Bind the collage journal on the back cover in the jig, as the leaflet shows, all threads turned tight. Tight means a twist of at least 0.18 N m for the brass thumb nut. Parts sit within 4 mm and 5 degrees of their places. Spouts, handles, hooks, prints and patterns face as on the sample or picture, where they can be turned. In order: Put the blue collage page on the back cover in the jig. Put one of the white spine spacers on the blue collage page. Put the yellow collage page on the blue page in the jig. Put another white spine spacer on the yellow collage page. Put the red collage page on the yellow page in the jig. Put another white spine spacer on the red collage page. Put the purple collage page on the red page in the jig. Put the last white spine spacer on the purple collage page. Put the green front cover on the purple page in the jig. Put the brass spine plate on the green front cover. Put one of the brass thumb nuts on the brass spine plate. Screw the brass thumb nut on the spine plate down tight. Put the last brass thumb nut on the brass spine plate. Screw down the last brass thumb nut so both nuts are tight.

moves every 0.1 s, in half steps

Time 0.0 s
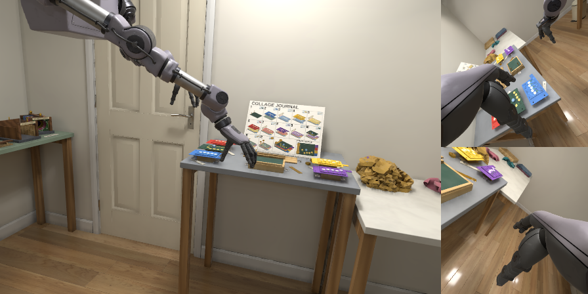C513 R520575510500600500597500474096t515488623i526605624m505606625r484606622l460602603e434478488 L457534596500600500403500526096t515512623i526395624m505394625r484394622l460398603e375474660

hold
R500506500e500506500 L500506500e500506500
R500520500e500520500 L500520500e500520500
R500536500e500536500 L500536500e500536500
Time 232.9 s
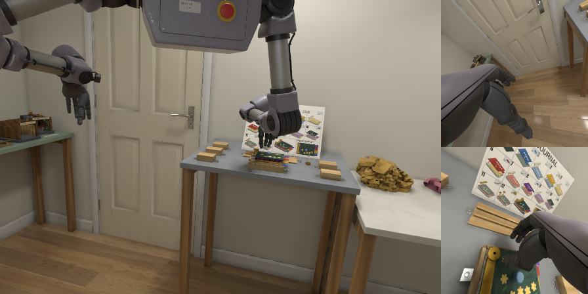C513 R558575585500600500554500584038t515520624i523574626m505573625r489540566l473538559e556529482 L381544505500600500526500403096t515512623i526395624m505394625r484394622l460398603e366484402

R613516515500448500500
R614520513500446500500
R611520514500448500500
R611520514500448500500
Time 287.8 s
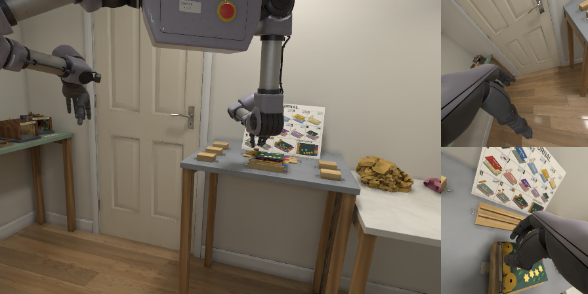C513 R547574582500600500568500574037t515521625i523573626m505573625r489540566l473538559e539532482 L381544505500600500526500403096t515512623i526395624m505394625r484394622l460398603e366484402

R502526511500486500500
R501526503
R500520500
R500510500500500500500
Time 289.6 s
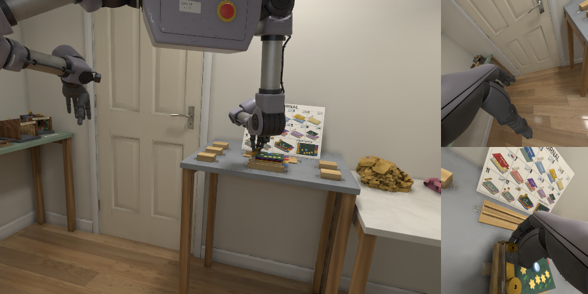C513 R547579583500600500564500577019t515527625i522561626m505560625r489540566l473538559e540532483 L381544505500600500526500403096t515512623i526395624m505394625r484394622l460398603e366484402

Rt502524492m500490495
Rt503524492i499485495m500490495r500500497
Rr500500497l500500498
Rl500500498
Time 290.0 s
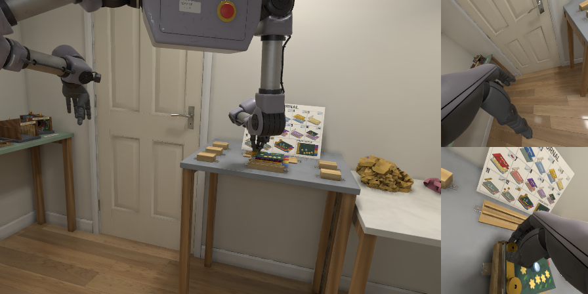C513 R547579583500600500564500577017t514528624i522560626m505559625r489540561l473538555e540532483 L381544505500600500526500403096t515512623i526395624m505394625r484394622l460398603e366484402

Rr500500497l500500498
Rl500501498
R500500500500506500500
R500500500500512500500r500501497l500501498
R500500500500522500500
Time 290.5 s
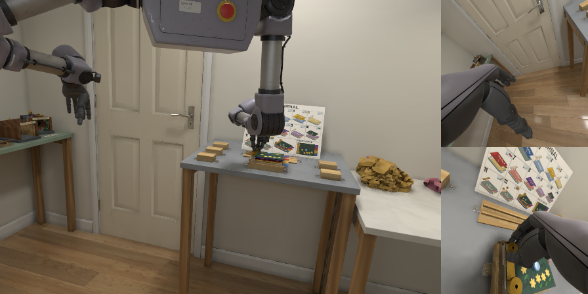C513 R547579583500600500567500574017t513528624i522560626m505560625r488541558l473539553e539532483 L381544505500600500526500403096t515512623i526395624m505394625r484394622l460398603e366484402

R500500500500530500500t505525491m500489495l500501498
R500500500500534500500t506528490i499483494m500488494r500501499
R500500500500534500500t507531488i499483493m500486493r500502499l500501499
R501500498498534499500t507532488i499482493m500485493
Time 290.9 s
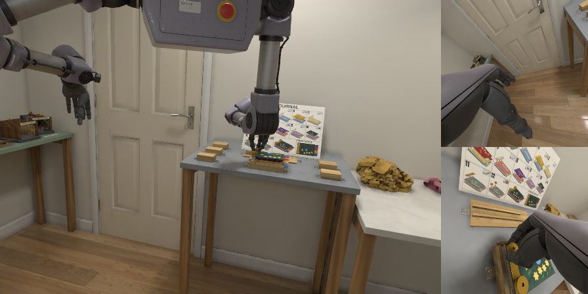C513 R547579583500600500582500557016t514528624i521558626m505560625r488542556l472540551e535532487 L381544505500600500526500403096t515512623i526395624m505394625r484394622l460398603e366484402

R501500498498536499500m500484492
R501500498498534499500i499484493
R502502497500532500500
R501502496499526502500
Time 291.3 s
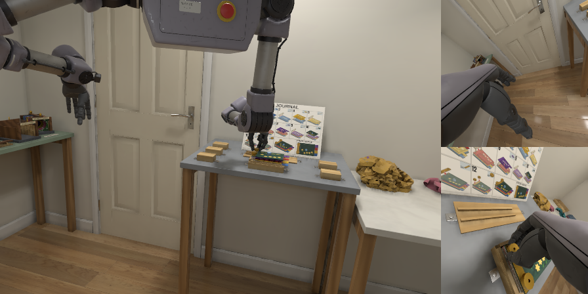C513 R547579584500600501593500536016t512528624i521556625m505561626r488543556l472540551e532531493 L381544505500600500526500403096t515512623i526395624m505394625r484394622l460398603e366484402

R501502496497518501500t508532487i499487495
R501502496498514499500
R501502496498512499500
R501502496500512500500
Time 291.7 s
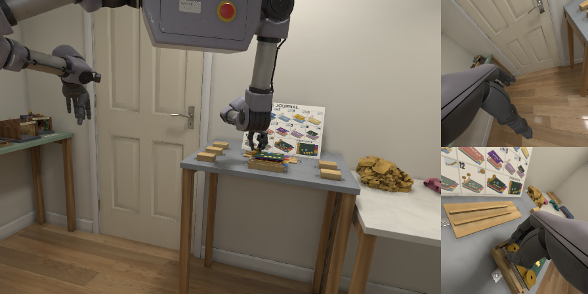C513 R547579584500600500597500526016t512529624i521557625m505562626r488543556l472540551e530531495 L381544505500600500526500403096t515512623i526395624m505394625r484394622l460398603e366484402

R501502496499512502500
R501502496499512502500t510532487m500482491
R501500498500498500500
hold
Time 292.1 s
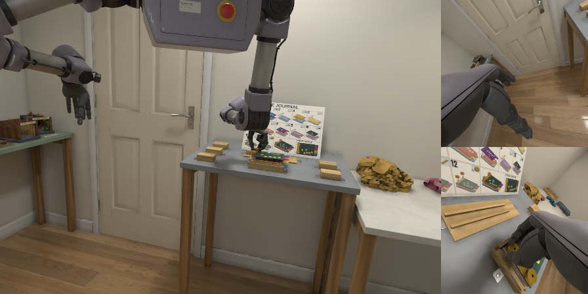C513 R547579584500600500598500522015t513529624i521557625m505562626r488543556l472540551e530531496 L381544505500600500526500403096t515512623i526395624m505394625r484394622l460398603e366484402

hold
hold
hold
R501500498500508500500
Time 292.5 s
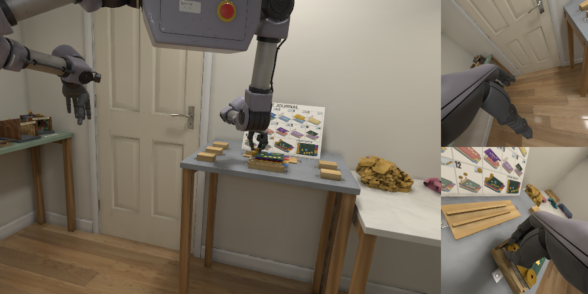C513 R547579584500600501597500523015t514529624i521557625m505561626r488543556l472540551e530531496 L381544505500600500526500403096t515512623i526395624m505394625r484394622l460398603e366484402

R501500498500516500500
R501500498500518500500
R501500498500516500500
R499500497500510500500
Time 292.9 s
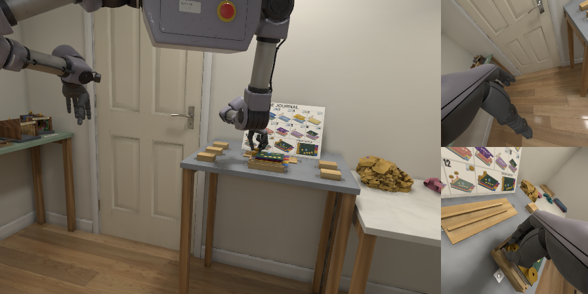C513 R547579584500600501599500514016t514529624i521557625m505562626r488543556l472540551e529530498 L381544505500600500526500403096t515512623i526395624m505394625r484394622l460398603e366484402

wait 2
Rt506524492i499490496m500486494
Rt502508498i500497499m500495498
Rt500499500i500501500m500501500
hold
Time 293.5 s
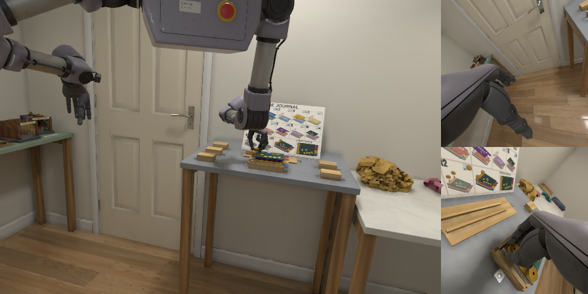C513 R547579584500600501599500512018t513527624i521558626m505563626r488543556l472540551e529530498 L381544505500600500526500403096t515512623i526395624m505394625r484394622l460398603e366484402

Rt501500500i500501500
Rt501500500m500500499
R500500500t501498500i500502500m500502500
Rt501495499i501508499m500506499r500499503l500499502
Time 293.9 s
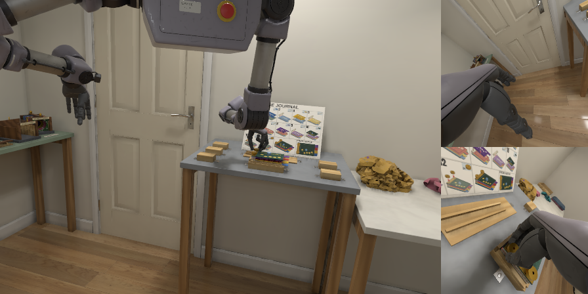C513 R547579584500600501599500511021t514526625i522560626m505564626r488543556l472540551e529530499 L381544505500600500526500403096t515512623i526395624m505394625r484394622l460398603e366484402

R500500500t501492500i501515499m500509500r500497506l501498505
Rt500495500r500497506l501498506
Rt500499500i501507500m500503500r500498506l500499505
Rt500501500i500501500r500500505l500500504
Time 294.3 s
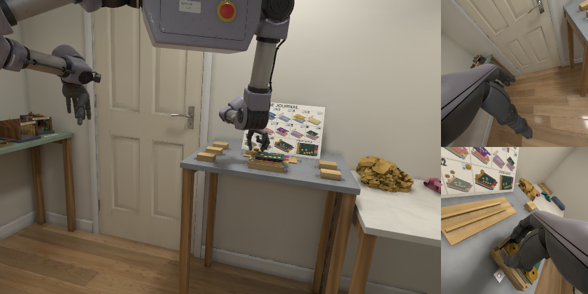C513 R547579584500600501599500511039t515520624i523574625m505573626r489540562l473538557e529530499 L381544505500600500526500403096t515512623i526395624m505394625r484394622l460398603e366484402

Ri500498500r500500504
hold
hold
R500490500t500496500i500504500m500504500
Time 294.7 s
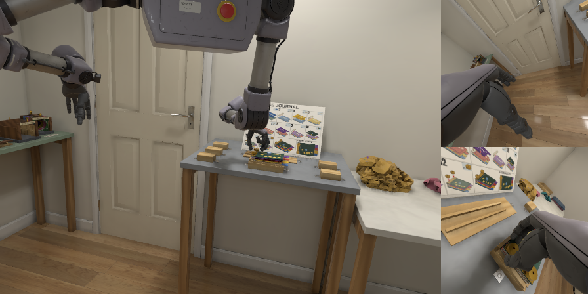C513 R547579584500600501599500511037t515521624i523572625m505572625r489540566l473538559e529530499 L381544505500600500526500403096t515512623i526395624m505394625r484394622l460398603e366484402

R500478500t500493500i501508500m500508500
R500464500t500490500i501511500m500511500
R499450497t500489500i501511500m500511500
R498436484t500489500i501510500m500510500
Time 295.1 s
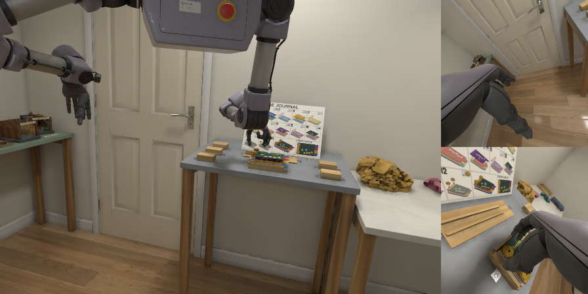C513 R547572583500600501599500512057t515511624i524583625m505583626r489540566l473538559e529530499 L381544505500600500526500403096t515512623i526395624m505394625r484394622l460398603e366484402

R498428470t500493500
R498438456
R497456450
R497470455
